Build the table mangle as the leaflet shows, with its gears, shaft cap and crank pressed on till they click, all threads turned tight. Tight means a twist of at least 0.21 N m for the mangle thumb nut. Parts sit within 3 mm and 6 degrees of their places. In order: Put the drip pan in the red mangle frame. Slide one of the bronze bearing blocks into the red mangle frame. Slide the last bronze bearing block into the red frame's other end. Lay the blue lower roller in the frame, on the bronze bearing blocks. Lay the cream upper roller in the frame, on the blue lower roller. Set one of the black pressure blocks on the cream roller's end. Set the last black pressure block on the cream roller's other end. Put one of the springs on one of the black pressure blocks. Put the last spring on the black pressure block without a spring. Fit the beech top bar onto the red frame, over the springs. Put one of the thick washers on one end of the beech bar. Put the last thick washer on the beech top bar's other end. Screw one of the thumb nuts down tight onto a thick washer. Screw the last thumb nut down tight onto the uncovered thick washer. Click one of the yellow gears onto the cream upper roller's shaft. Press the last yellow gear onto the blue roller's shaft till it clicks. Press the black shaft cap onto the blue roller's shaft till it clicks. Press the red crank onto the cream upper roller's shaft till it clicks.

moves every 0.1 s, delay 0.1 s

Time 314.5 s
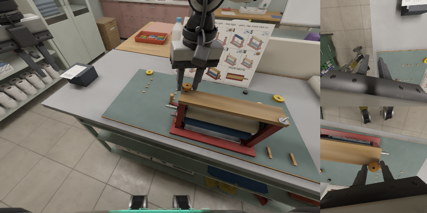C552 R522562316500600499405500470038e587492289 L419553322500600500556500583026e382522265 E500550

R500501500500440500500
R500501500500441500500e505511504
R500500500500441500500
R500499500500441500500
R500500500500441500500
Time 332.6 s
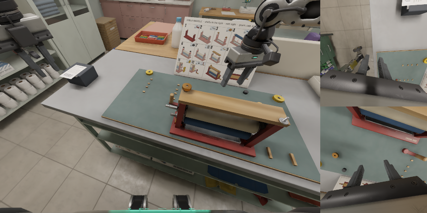C552 R570574336500600499404500473058e611506278 L419552322500600500556500583026e382521265 E500550

R524511504500463500500
R524511503500463500500
R524511503500462500500
R524511503500462500500
R525511504501463500500
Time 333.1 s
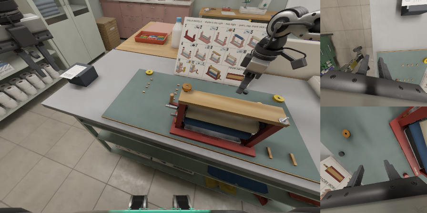C552 R585581338500600499450499414058e617514274 L419552322500600500556500583026e382521265 E500550

R525511503501463500500e505506495
R525511503500463500500
R525511504500463500500
R526512503500463500500
R527513503500462500500
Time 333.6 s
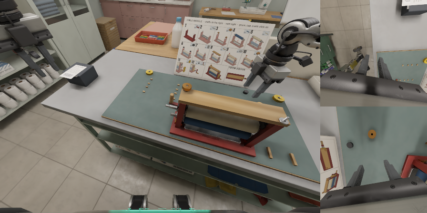C552 R597586340500600500509500400058e619517272 L419552322500600500556500583026e382521265 E500550

R528513504501462500500
R530514505501463500500
R532514504500464500500e500507502
R531514504500468499500e499506502
R527512504500474499500e498506504
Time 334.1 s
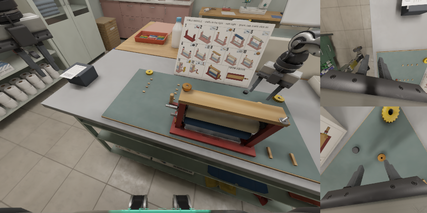C552 R615594342499600500575500434058e620523272 L419552322500600500556500583026e382521265 E500550

R516507502500485500500
hold
hold
hold
hold
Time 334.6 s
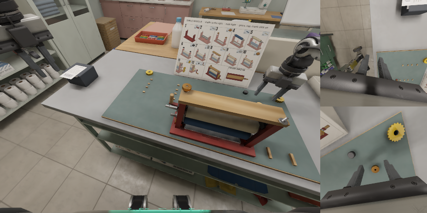C552 R621597343500600500586500449058e620524273 L419553322500600500556500583026e382522265 E500550

hold
hold
R495504492500500500488
R490508485
R490512485
R492515489
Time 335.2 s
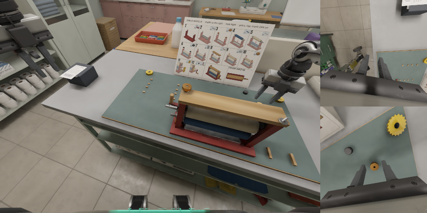C552 R618599339500600500586500449046e622524270 L419553322500600500556500583026e382522265 E500550

R495516493
R498514497
R500508500
hold
R500500500
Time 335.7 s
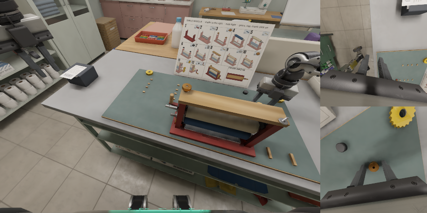C552 R617605336500600500586500449046e623526269 L419553322500600500556500583026e382522265 E500550

R500500499500499499500
R500500500500499499460
R500500500500500500460
R500500500500500500469
hold
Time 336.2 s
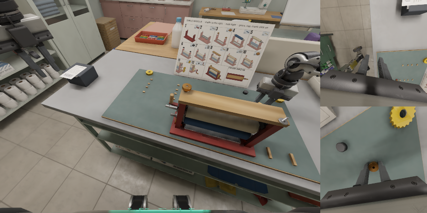C552 R617605336501600500586500449027e623526269 L419553322500600500556500583026e382522265 E500550

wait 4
R499488499
R497475497
R492462491500496500500
R486456483500492500500
R482453477500488501500
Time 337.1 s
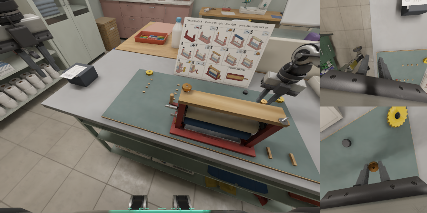C552 R615596334501600500587499451027e624524265 L419553322500600500556500583026e382522265 E500550

R480452474499485501500e508491476
R479452473499483500500
R477453472499481500500
R475457468499481500500
R472463465499481500500
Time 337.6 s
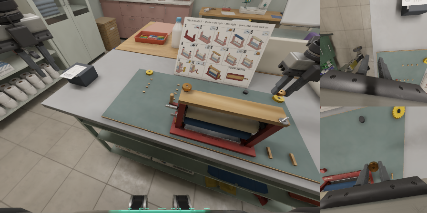C552 R603568319500600501598500481027e629520251 L419552322500600500556500583026e382521265 E500550

R468471461499481501500
R466479457499482501500
R465489455499483500500
R466497457499485500500
R472500465499489501500
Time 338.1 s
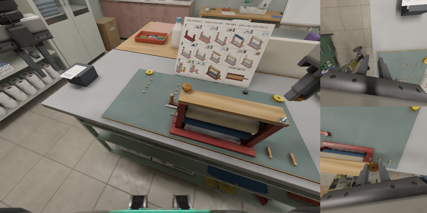C552 R586556297501600501599499514027e631523244 L419552322500600500556500583026e382521265 E500550

R480502475499494501500
R489502486499497501500
hold
hold
hold
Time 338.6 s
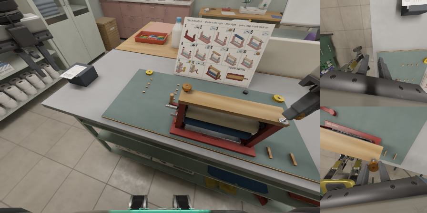C552 R579557287500600501597500523027e632523243 L419552322500600500556500583026e382521265 E500550

hold
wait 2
R500503501
R499507501
R499508500
R500507500
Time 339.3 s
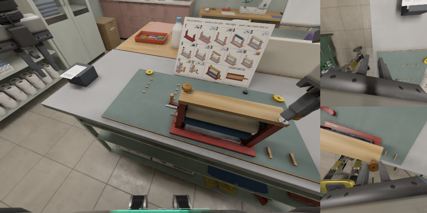C552 R579558288500600500597500523027e632524243 L419552322500600500556500583026e382521265 E500550

R500507500
R500506500
hold
hold
R499501500500524500500
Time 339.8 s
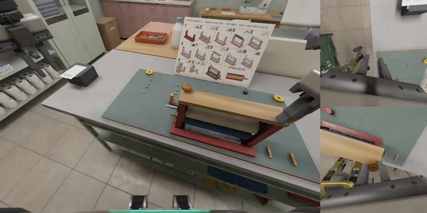C552 R579561288500600500597500522027e632525242 L419552322500600500556500583026e382521265 E500550

R499501500499549500500
R499501500499559500500
R499501500500560500500e500498498
R499501500500560500500
R499501500500560500500
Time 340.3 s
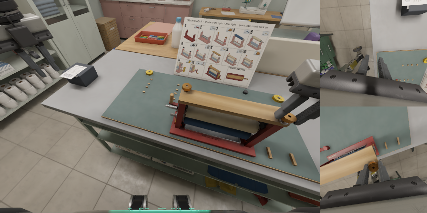C552 R579561288500600500584500446027e632524242 L419552322500600500556500583026e382521265 E500550

R499501501500560500500
R500501501500560500500
R500501501500560500500
R500501501500560500500
R500501501500560500500e500497497
